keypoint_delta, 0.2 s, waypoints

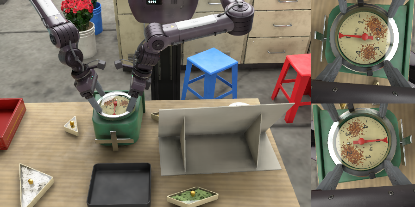R -230 773 992, 36 93 0, -1 0 -100, 85. L -117 774 991, -36 93 0, 0 0 100, 86. Base. Camera 921, -2 62 78, 100 3 0

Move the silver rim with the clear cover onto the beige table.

R503497499503498497504498506 L497496500496498494496498503 B500500500
